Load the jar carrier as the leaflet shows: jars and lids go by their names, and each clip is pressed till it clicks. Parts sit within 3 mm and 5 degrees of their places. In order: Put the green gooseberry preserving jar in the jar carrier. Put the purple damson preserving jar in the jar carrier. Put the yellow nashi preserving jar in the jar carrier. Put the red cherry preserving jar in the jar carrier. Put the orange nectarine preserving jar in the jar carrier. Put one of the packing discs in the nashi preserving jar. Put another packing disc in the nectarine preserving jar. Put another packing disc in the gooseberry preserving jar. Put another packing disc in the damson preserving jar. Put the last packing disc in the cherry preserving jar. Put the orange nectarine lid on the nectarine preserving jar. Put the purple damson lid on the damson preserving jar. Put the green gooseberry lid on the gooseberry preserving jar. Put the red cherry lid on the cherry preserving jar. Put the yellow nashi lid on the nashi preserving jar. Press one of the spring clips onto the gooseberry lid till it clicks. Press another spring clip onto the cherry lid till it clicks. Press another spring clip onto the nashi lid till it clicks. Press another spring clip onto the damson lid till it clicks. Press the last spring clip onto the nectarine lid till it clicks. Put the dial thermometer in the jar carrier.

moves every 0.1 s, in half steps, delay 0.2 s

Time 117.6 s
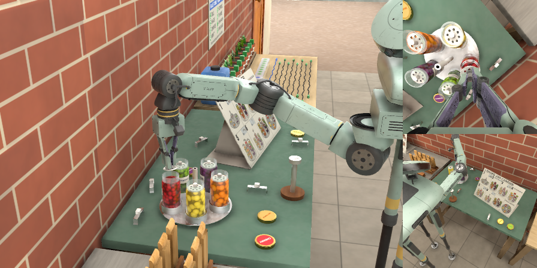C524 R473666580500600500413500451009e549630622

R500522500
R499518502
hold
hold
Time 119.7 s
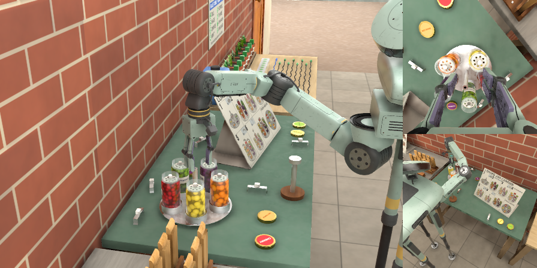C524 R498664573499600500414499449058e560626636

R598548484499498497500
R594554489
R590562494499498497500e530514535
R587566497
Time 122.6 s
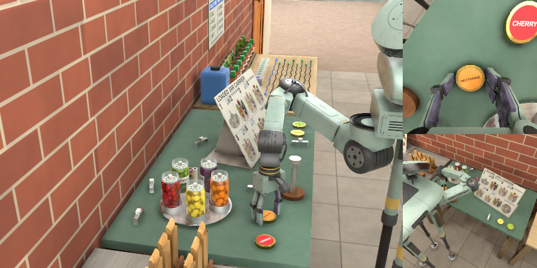C524 R548707569500600500416500446058e574639655

hold
hold
hold
hold
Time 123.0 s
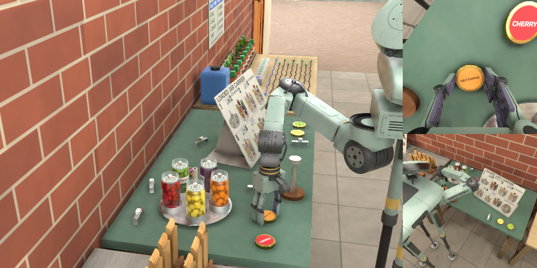C524 R548707569500600500416500446057e574639655

hold
R500478500
R497454501
R488430504
R479418508
R468412508501502498500
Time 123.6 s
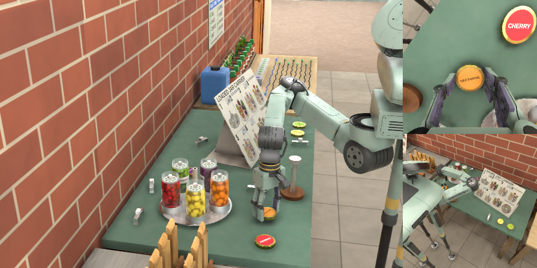C524 R548702569500600500416500446057e575637655

R458408512
R451412515500502500500
R446418518500502500500
R434428520500504500500
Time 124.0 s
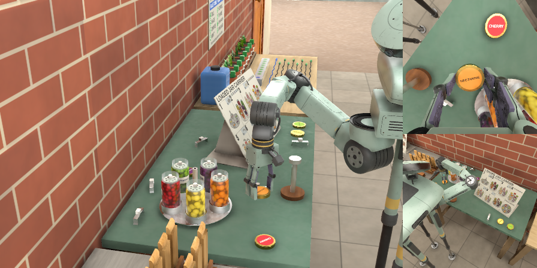C524 R541683571500600500415500447057e577630654

R423442523
R415466527502504501500
R415484529
R433498524501502503500
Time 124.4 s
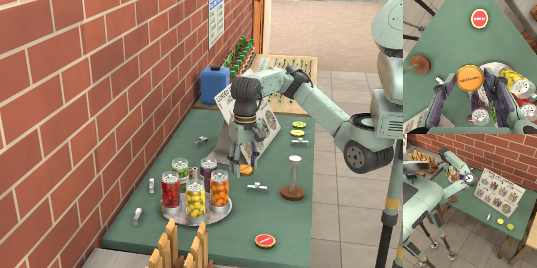C524 R528668575501600499414500448057e575626650

R452504518501502503500
R472504510
R488502504
hold
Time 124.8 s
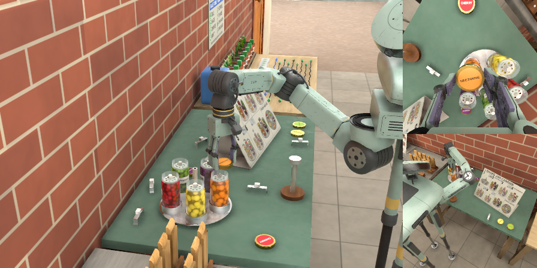C524 R513666580501600500413501450057e570627647

R500500500
hold
hold
hold
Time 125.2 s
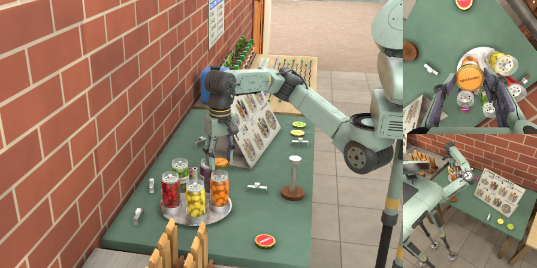C524 R511666581500600500413500450057e570627646

R501504498507500504500
R501506496516500509500
R502508494520500511500
R502512494520500511500
R501522496514500509500
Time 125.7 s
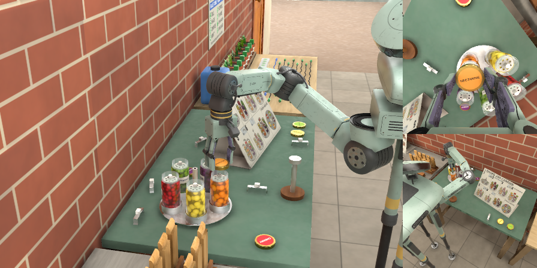C524 R511667581497600506413500450057e570625645

R501530498508500507500
R503526499503500503500
R500516500
R498508506
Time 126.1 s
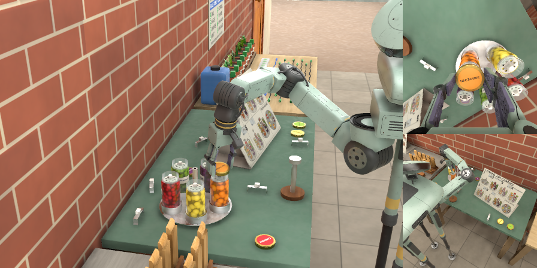C524 R512671580490598517413500450057e569623643

R495504509
R496506507491500495500
R496508505482500490500
R499510504477500486500
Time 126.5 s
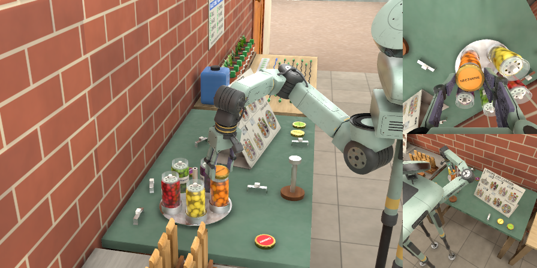C524 R511674581491598516413500450057e569625644

R500510500478500489500
R500508500485500493500
hold
hold
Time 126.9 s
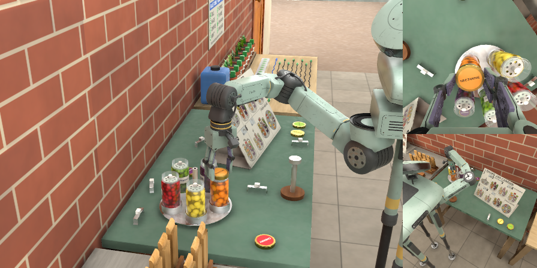C524 R511675581499600501413500450057e569631648

hold
hold
R500504500500500500512
hold
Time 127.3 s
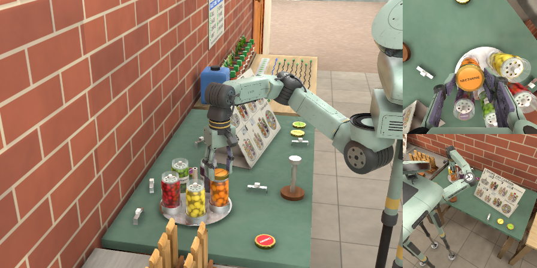C524 R511675581500600500413500450057e569631648

hold
hold
R500486500
R499464504500502500500
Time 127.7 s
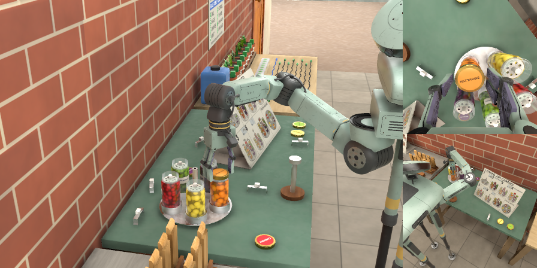C524 R511676581500600500413500450069e569632648

R494450525502506501512
R486450561503512499500
R479464588503518499500
R474484603504522501500
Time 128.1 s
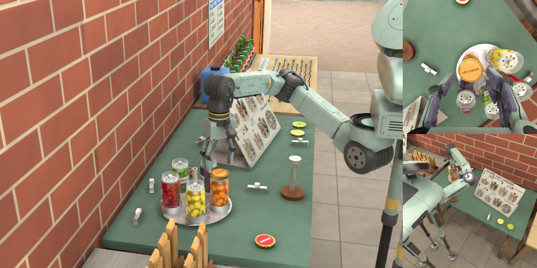C524 R510667587500600501411500454073e572628649

R471506606504522501500
R468524605504520499500
R463540599504520501500
R460552590504520501500
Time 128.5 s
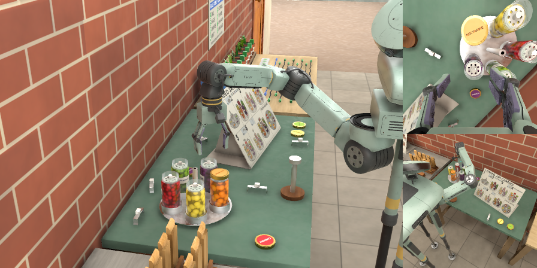C524 R504667610500600502405501469081e578629654

R455562584504518501500
R452566575506518502500
R450568570506518502500
R448568567503516503500
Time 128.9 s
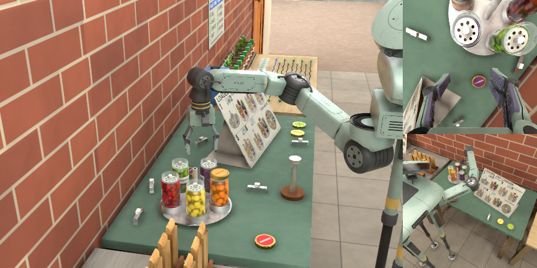C524 R494679628501600505401502483081e577636656

R456562557503514503500
R465548541503510503500
R477530524503506503500
R488514511501504503500
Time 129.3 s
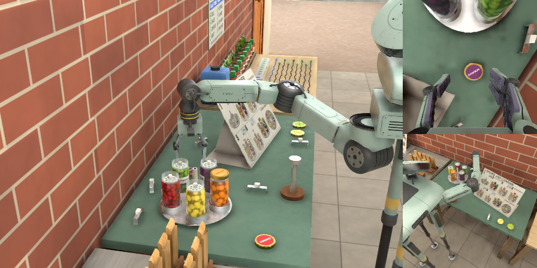C524 R486691640501600506400501493081e574641655

R495506503
hold
hold
hold
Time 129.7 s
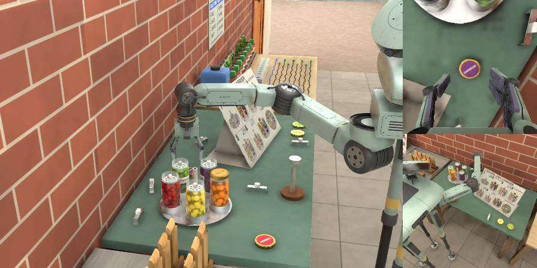C524 R484694642500600507400500495081e572643655

hold
hold
R500520500
R500540500500500500490
R500550500
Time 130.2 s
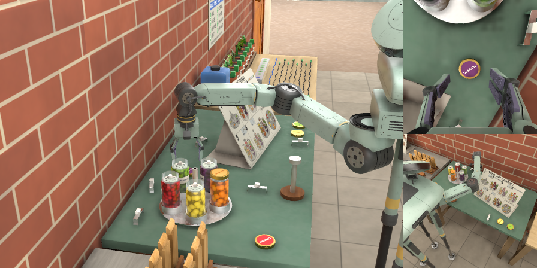C524 R484695642500600507400500495081e572644655

R500544500
R502534501
R500524500
R500514500
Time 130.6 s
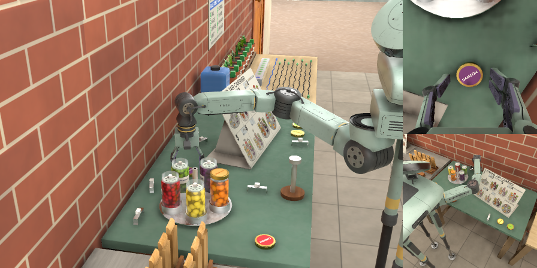C524 R484704642500600507400500495081e572647656

hold
hold
R500498500500500500477
hold
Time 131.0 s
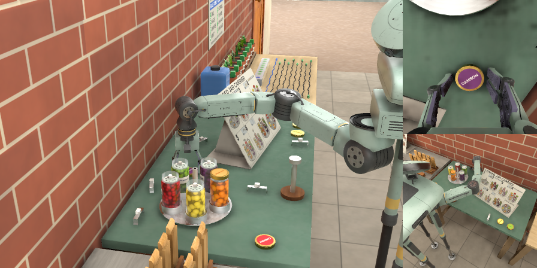C524 R484706642500600507400500495071e572649656

R500500500
hold
hold
hold
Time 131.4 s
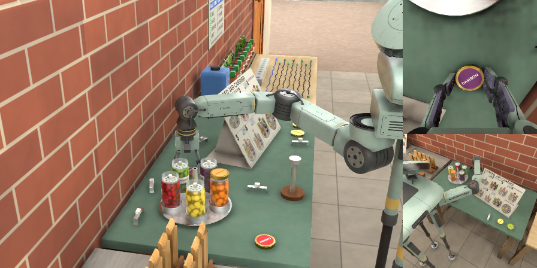C524 R484706642500600507400500495058e572649656

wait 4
R499502502
hold
hold
hold
R503480499
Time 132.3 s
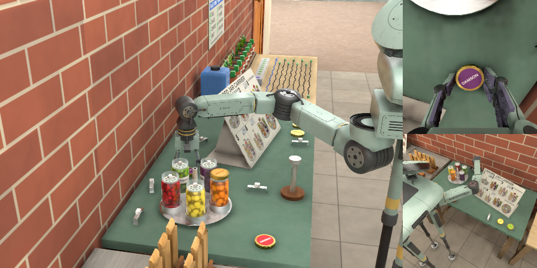C524 R484706642500600507400500495057e572649656

R504454495
R508428482
R515416467
R523412457500502500500
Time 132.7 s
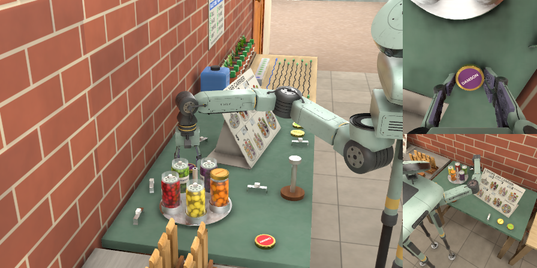C524 R484700641500600507400500495057e573647656

R525414449
R527414444501502498500
R530420440501504498500
R535428432
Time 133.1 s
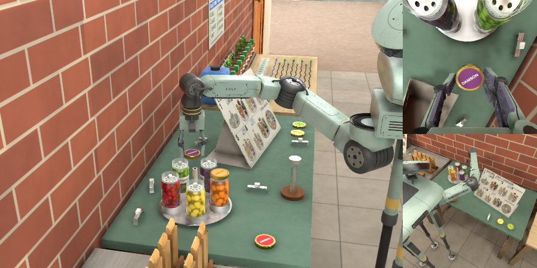C524 R489681632499600507400499496057e574637655

R539444426498504499500
R540464418
R538482418499502497500
R531494432499502497500
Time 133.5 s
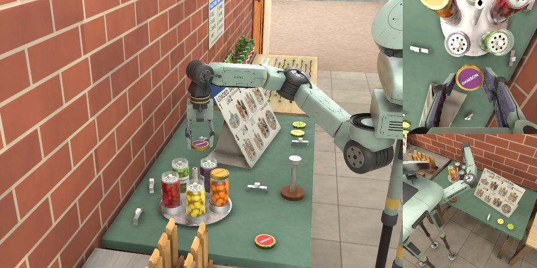C524 R497667617499600507400499499057e576628652

R523498451
R511500472498502499500
R504502487
R501502496
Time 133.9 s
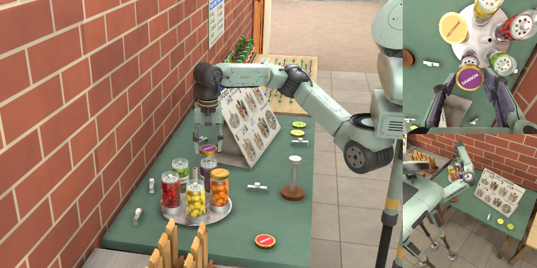C524 R503665604500600507400500500057e575625650

hold
hold
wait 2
R499502502491500501500
R498506506483500501500
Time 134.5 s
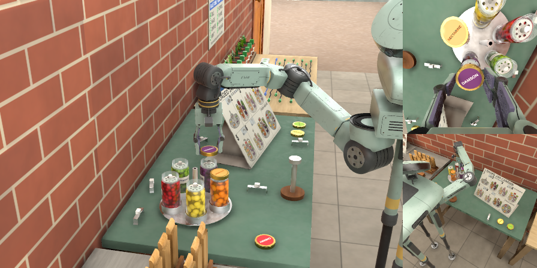C524 R503665603500600507400500501057e575625650

R499510508477500499500
R499512508477500499500
R501522504483500501500
R499530502489500501500
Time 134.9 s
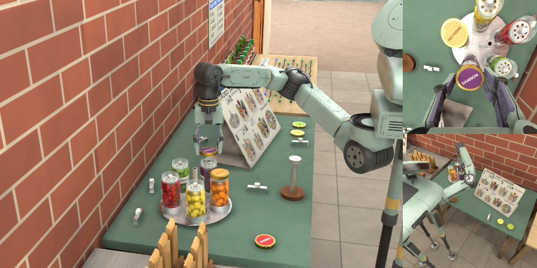C524 R503667604500600496400500501057e577629653

R499526502
R500516500
R500510494
R499506489502500501500
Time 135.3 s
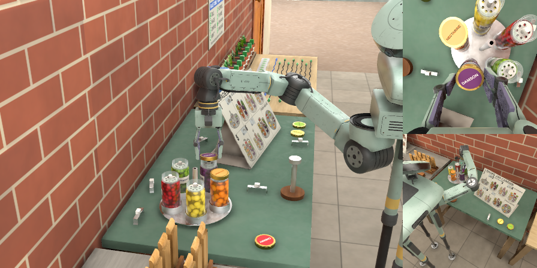C524 R503672604500599487400500501057e578635657

R499504491510500501500
R500506494519500500500
R501510496525500500500
R500510500527500501500
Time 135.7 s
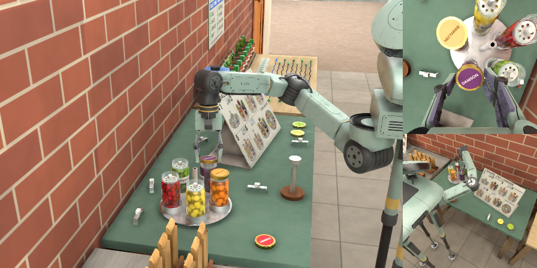C524 R503673603500600490400500501057e577634656

R499506502517500499500
hold
hold
hold
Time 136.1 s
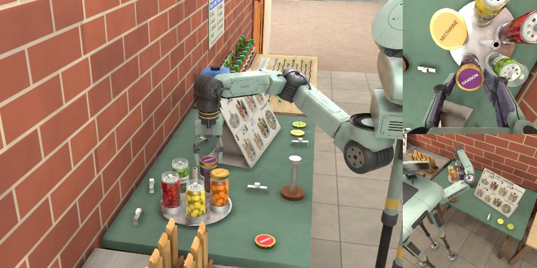C524 R503675602500600507400500501057e574629651

hold
R500504500500500500512
hold
hold
hold
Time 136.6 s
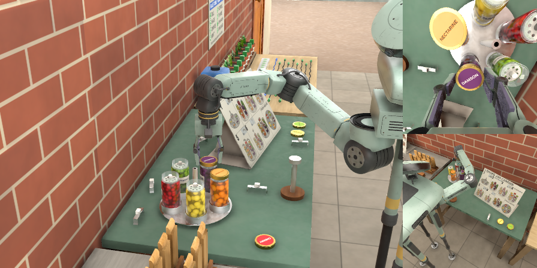C524 R503675603500600507400500501058e574629651

hold
hold
R501486503
R505464504
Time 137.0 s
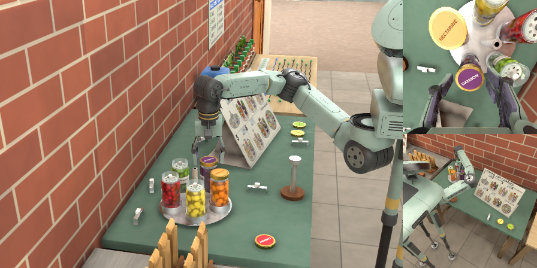C524 R503675603500600507400500501069e574629652

R521452520500502500512
R546456547
R564468569500502500500
R572482581498504499500
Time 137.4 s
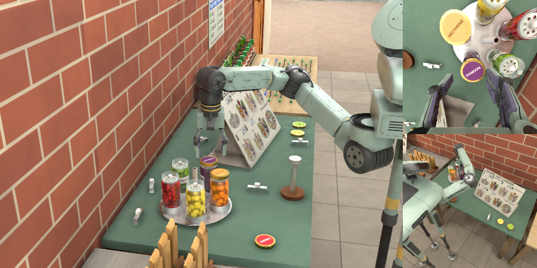C524 R508667607500600507400500501075e580626654

R572494583498504499500
R572500587498504499500
R572504589498504499500
R571508591499504497500
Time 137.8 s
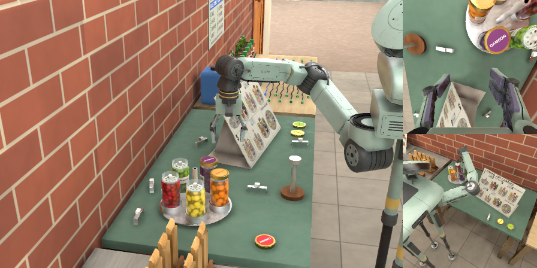C524 R521665623499600506400499504081e595627661

R567512590499504497500e592516522
R567514591e601494508
R567516591500504500500e598496503
R565516591500504500500e587516505
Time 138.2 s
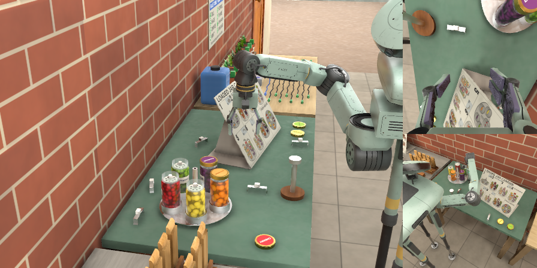C524 R537667644500600505400499507081e620631669

R562520592498504499500e577522502
R560522593e576502491
R559520591501504498500e570496487
R559520591500504500500e559512492
